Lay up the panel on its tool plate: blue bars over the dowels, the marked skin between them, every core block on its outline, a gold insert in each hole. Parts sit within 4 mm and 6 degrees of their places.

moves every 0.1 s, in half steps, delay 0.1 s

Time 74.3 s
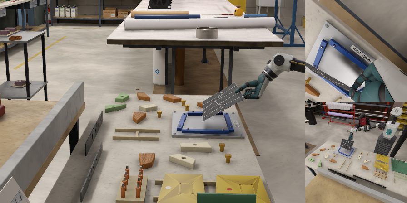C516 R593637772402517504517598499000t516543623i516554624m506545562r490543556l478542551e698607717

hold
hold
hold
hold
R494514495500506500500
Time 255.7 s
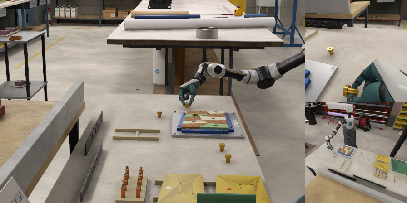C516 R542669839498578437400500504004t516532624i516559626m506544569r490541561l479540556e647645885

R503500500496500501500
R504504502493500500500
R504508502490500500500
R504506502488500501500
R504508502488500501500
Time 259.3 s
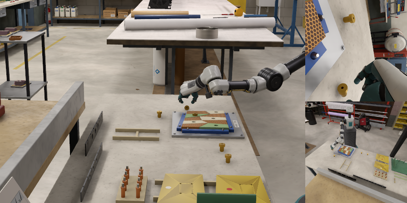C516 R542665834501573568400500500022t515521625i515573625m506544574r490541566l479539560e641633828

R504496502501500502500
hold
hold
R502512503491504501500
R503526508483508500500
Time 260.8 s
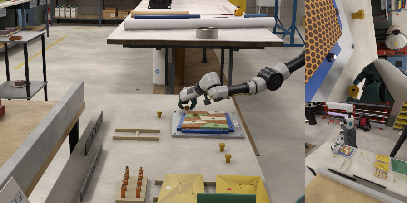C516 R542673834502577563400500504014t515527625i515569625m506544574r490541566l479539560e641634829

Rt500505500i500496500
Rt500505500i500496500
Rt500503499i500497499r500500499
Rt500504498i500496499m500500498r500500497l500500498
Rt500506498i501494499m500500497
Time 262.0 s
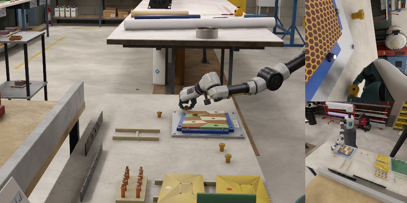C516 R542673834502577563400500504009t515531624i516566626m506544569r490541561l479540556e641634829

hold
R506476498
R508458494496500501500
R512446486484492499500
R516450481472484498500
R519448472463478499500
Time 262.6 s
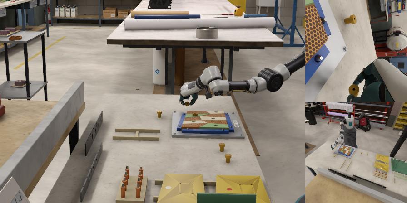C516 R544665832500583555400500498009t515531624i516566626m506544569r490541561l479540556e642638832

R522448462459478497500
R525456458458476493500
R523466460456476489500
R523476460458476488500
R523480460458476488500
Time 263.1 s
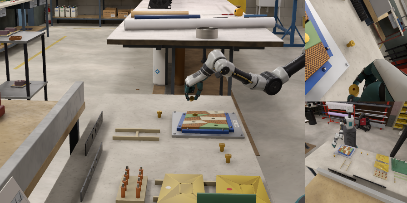C516 R548657822496597525402501480009t515531624i516566626m506544569r490541561l479540556e642642837

R522482455458476488500
R522480455456476487500
R524484451458476485500
R526486447459476483500t502505499l500500499
R530492438459476480500
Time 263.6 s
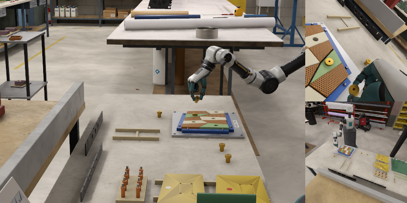C516 R554653807507599487410501457009t515531624i516566626m506544569r490541561l479540555e640642846

R529494430462476478500
R530498425462476478500
R531498422461476476500
R532500427465478478500
R531502429471480479500
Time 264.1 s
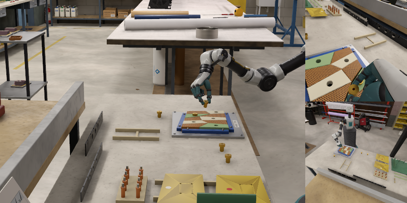C516 R561653790529588462419501441009t516531625i516566626m506544569r490541561l479540555e639639846

R531506429477484484500
R531510432485490489500
R522508455493494493500
R512502479t499506499
hold
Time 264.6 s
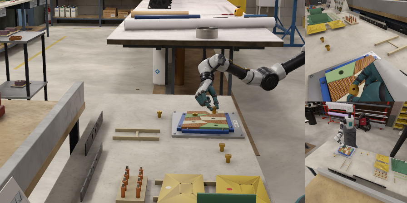C516 R567655775543578454426500432009t516531625i516566626m506544569r490541561l479540555e639636839

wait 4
R503496500
hold
hold
R503512500498500501500
R503528500
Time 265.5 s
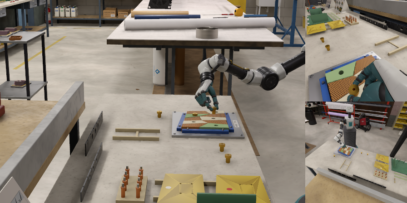C516 R567655775542578454426500432009t515531625i516566626m506544569r490541561l479540555e639636839

R503534500498500501500
R502524499
R504520499
R504518499t501504499i500496499
R504512499t500501500i500498500
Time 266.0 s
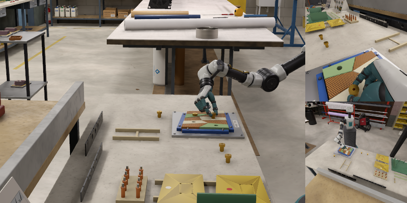C516 R567663775542578453426499432009t515531625i516566626m506544569r490541561l479540555e640638840

Rt500499500i500501500
Rt499497500i500503500
Rt499495500i500505500
Rt499491500i500506500m500500502r500500502l500500502
Rt499491499i500502499
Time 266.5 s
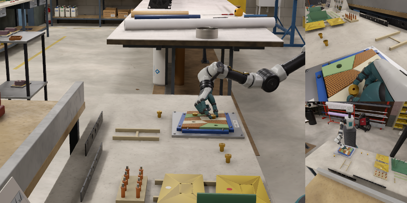C516 R567664775542578453426499432014t516528625i515570626m506544569r490541561l479540555e640638840

Rt499492499m500500504r500499503
Rm500500504r500500502l500500502
Rt499497500i500499500r500500502
Rr500500502l500500502
Rt499500500
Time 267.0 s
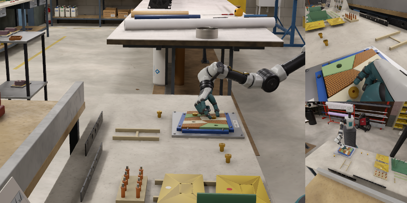C516 R567664775542578453426499432022t515520624i516571625m506544574r490540565l478540559e640639840

hold
Rt499501500l501499501
R503490500t499502501
R503476500
R503472500t499502500
R504480499t500502500
R504492499
hold
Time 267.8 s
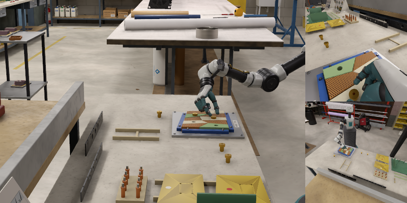C516 R567661775542578453426499432019t514523624i516571625m506544574r491540566l479539560e640638840

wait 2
Rt500496501i500505502m499500505
Rt500486502i501515502m499505523
Rt500474501i505527501m498528544
Rt501471498i506525498m499551544
Rt501478496i506519496m500554526
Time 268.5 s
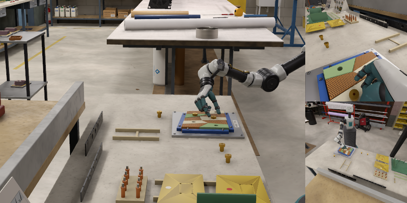C516 R567661775542578453426499432044t514509627i517587628m505549600r491540566l479539560e640638840

Ri504509497m503533506
Rm502517500
hold
hold
R499486496507502507500
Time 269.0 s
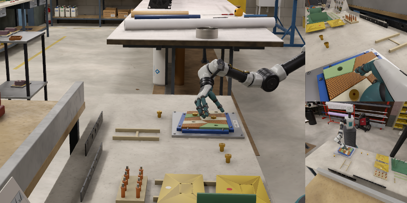C516 R567661775542578453426499432096t515488623i523602626m506605626r491540566l479539560e640638840

R495478489516504516500
R489476478531504527500
R485486472542506536500t500511502i501497500m500494500
R481492467549506542500t500518502i501491500m500488500
R479496466549508542500
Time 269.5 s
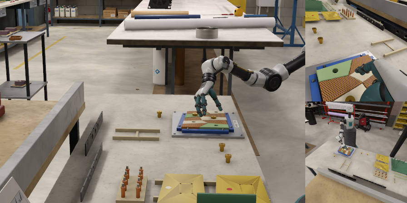C516 R563659771524593471424499435092t515493624i524598627m506603626r491540566l479539560e642635827

R482494471544506535500t500511500m500489500
R486494476538506530500t500511500i500493499m500489500
R494494487523504518500t500513500i500490500m500488500
Rt500512500i500489500m500488500
Rt500509500i500489500m500488500
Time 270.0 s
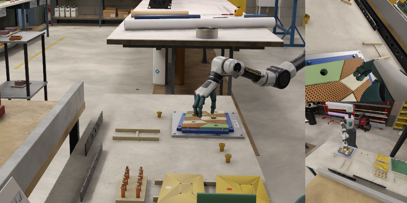C516 R558659766501600499421500438058t515513625i524586626m506585626r491540566l479539560e646629816

Rt500502500i500489500m500494500
Rt500502500i500494500m500494500
R503496498t500501499i500499499m500498499 B501500501
Rt500505499i499499499m500496499r499501498l500500498 B506501506
Rt500501500i500499500m500499500r499500500l499500500 B513503515
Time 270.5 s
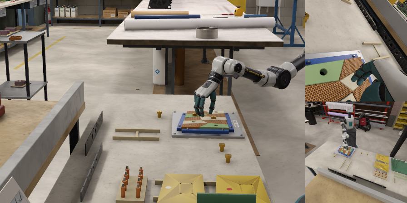C516 R558659766500600500421500438037t515521624i524574625m506573625r490540566l479539560e646629814

Rr500500501l500500501 B522506525
Rl500500501 B530508533
Ri500499500 B536510540
B540511545
B543512548
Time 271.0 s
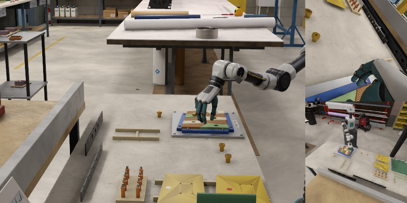C516 R558659739500600500427500432036t515522625i524573625m506572626r490540566l478539560e641629796

B544512550
B543512549
B539511545
B535510539
B528508532
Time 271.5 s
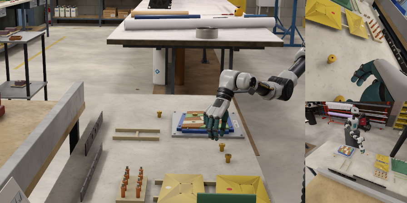C516 R564659685500600500441500419036t515522625i524572625m506572626r490540566l478539560e636629754

B521505524
B513503515
hold
hold
hold
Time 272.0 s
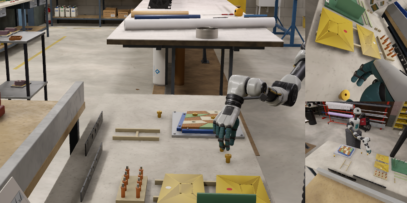C516 R569659668500600500446500416036t515522625i524572625m506572626r490540566l478539560e636630744

hold
hold
hold
hold
hold
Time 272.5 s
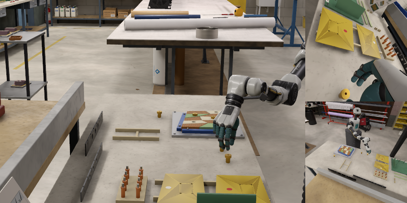C516 R569659668500600500446500416036t515522625i524572625m506572626r490540566l478539560e636629744

hold
R502518503
R501538502500502500500
R502550503
R503536500
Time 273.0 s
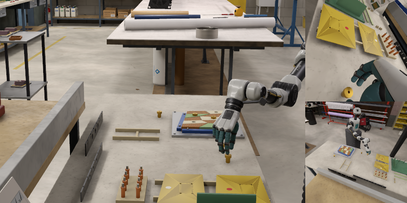C516 R569665668501600500445500416036t515522625i524572625m506572626r490540566l478539560e636631745

R504520502
hold
hold
R503496500t500505500i500495500m500495500
R503498500
Rt500505500i500495500m500494500
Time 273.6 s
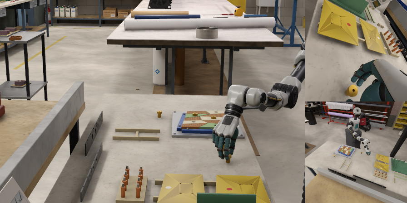C516 R569668669500600500445500416034t515523625i524571625m506571626r490540566l478539560e636633745

Rt500505500i500495500m500494500
Rt500505500i500495500m500494500
Rt500505500i500495500m500494500
Rt499500500m500494500
Rt500504499i499498499m500498499r500500499
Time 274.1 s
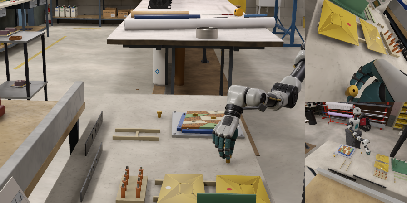C516 R569668668500600500445500416019t515529625i524564626m506562626r490540566l478539560e636633745

Rt500505498r500500498l501500498
Rr500500497l501500497
Rr500500497
Rl500501498
hold
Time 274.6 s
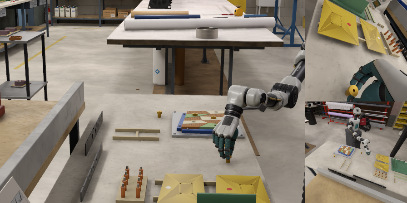C516 R569669668500600500445500416018t515530624i523564625m506562626r490540563l479539557e637633745

hold
R502478503r500501499
R501460509498498501500
R503440532498488501500
R504438561500478500500
R500446588501468502500
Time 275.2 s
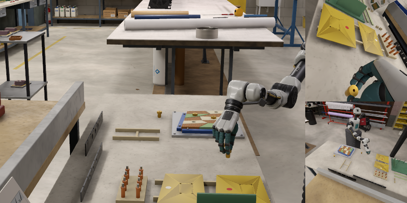C516 R569661672500600499449499414018t515530624i523564625m506562626r490541562l479540556e634635748

R501462602500462500500
R504480610502460499500
R503488613502458499500
R503494615502458499500
R500496615502458499500
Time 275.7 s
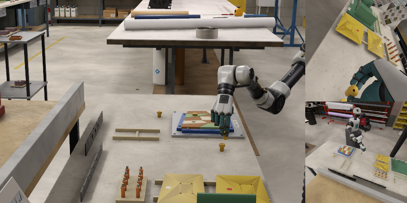C516 R569655697499600500479500402018t515530624i523564625m506562626r490541562l479540556e623645769

R502496614500458497500
R502496614499456498500
R503496615499456498500
R503496615502458499500
R503496615502458499500
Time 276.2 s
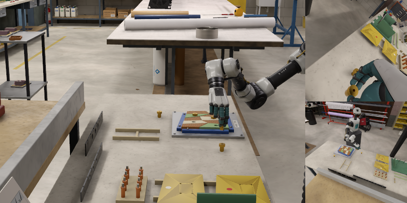C516 R569655725499600500516500401018t515530624i523564625m506562626r490541562l479540556e612643801

R502496611500460497500
R501496599499464498500
R502494579499472498500
R502494548500482500500
hold
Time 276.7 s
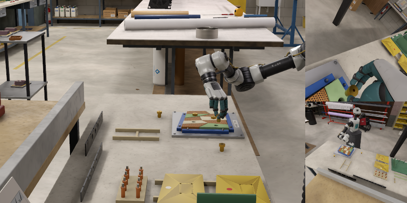C516 R569654749500600500544500410018t515530624i523564625m506562626r490541562l479540556e607630825

hold
hold
hold
R496512501499500498500
R489526498500498497500
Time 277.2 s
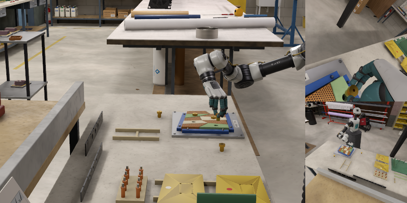C516 R569655750500600500545500411018t515530624i523564625m506562626r490541562l479540556e607631824

R490532497
R497526500
R501522502500500503500
R504518502t500502500i500498500
R504510502t500501500i500499500m500499500
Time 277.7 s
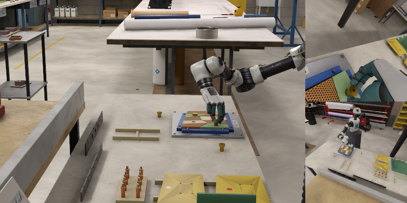C516 R567662749501600500546500411018t515530624i523564625m506562626r490541562l479540556e609635822

R503504500t500499500i500501500m500501500
Rt500497500i500504500m500504500
Rt500495500i500506500m500506500
Rt500495500i500505500m500508500r500500502l500500501
Rt500497500m500505500l500500502
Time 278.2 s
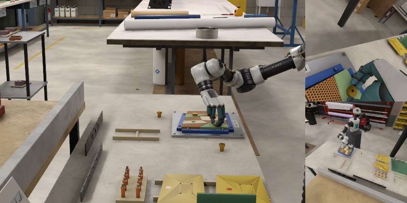C516 R567664749500600500546500411025t515526624i524567626m506566626r490541562l479540556e609635822

Rr500499503
Rr500500502l500500502
hold
Rr500500501l500499501
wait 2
R504476492500502500500
R504460478500506500500
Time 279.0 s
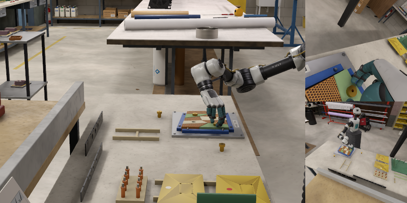C516 R567664749500600500546500411032t515523624i524570626m506571626r491540566l478539559e609635822

R504464443500516500500
R504482412500524500500t500498500i500502500m500502500
R505494392500530500500
R505496392501532502500
R504496394501532502500
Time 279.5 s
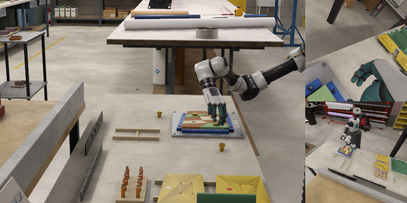C516 R567659731501600500530499405035t515522624i524572626m506572626r491540566l478539559e612643799

R503496393500532503500
R505496392500530503500
R504496394500530503500
R503496407500526503500
R503496427500522503500
